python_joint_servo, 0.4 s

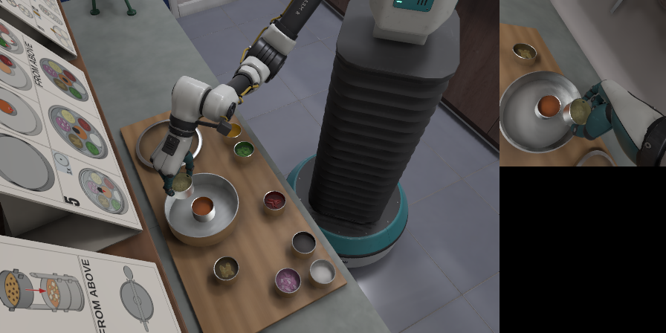R joints 27 28 86 18 -76 12, 561 -438 113, 0 -1 -100, 96 -26 0, 34, tips 15 13 124, 15 80 125, 6 45 63, -10 43 56, -22 42 51. Torso joints 369. Base. Camera 1003 -101 886, -56 -20 -80, -31 95 -2
arm.servo_j([0.476, 0.487, 1.506, 0.321, -1.332, 0.217])
arm.gripper.move(0.034)
arm.move_thumb(0.015, 0.013, 0.124)
arm.move_index(0.015, 0.080, 0.125)
arm.move_middle(0.006, 0.045, 0.063)
arm.move_ring(-0.010, 0.043, 0.056)
arm.move_little(-0.022, 0.042, 0.051)
torso.move(0.369)
base.move(0.000, 0.000, 0.000)

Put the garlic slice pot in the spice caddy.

arm.servo_j([0.445, 0.482, 1.452, 0.334, -1.252, 0.200])
arm.gripper.move(0.019)
arm.move_thumb(0.016, 0.029, 0.122)
arm.move_index(0.016, 0.065, 0.123)
arm.move_middle(0.006, 0.045, 0.062)
arm.move_ring(-0.010, 0.042, 0.056)
base.move(0.000, 0.000, 0.001)
